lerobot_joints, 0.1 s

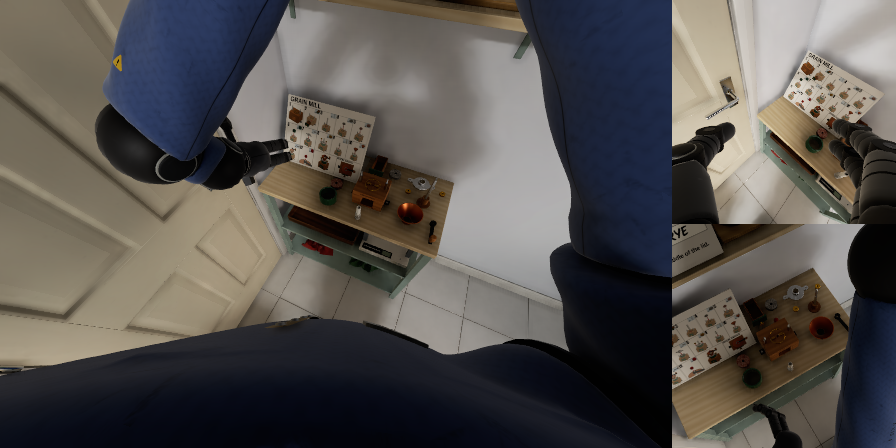R joints 128 -18 -107 128 -78 -26 -55, 541 275 421, 73 21 -65, 37 -92 11, 127, tips 0 -76 177, 15 73 178, -15 73 178. Torso joints 834. Base. Camera 123 9 834, 51 7 -86, 13 -99 0
{"j1.pos": 128.3, "j2.pos": -18.4, "j3.pos": -106.5, "j4.pos": 127.6, "j5.pos": -78.0, "j6.pos": -26.0, "j7.pos": -55.1, "grip.pos": 83, "thumb_x.pos": 0.0, "thumb_y.pos": -76.1, "thumb_z.pos": 176.6, "index_x.pos": 15.2, "index_y.pos": 73.1, "index_z.pos": 178.1, "middle_x.pos": -15.2, "middle_y.pos": 73.1, "middle_z.pos": 178.1, "t1.pos": 834.1, "forward.pos": 0.0, "left.pos": 0.0, "turn_left.pos": 0.0}

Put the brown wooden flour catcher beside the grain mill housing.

{"j1.pos": 127.6, "j2.pos": -18.0, "j3.pos": -108.4, "j4.pos": 128.2, "j5.pos": -77.0, "j6.pos": -26.7, "j7.pos": -55.8, "grip.pos": 73, "thumb_x.pos": 0.0, "thumb_y.pos": -70.1, "thumb_z.pos": 176.6, "index_x.pos": 15.2, "index_y.pos": 61.1, "index_z.pos": 178.1, "middle_x.pos": -15.2, "middle_y.pos": 61.1, "middle_z.pos": 178.1, "t1.pos": 833.4, "forward.pos": 0.0, "left.pos": 0.0, "turn_left.pos": 0.0}
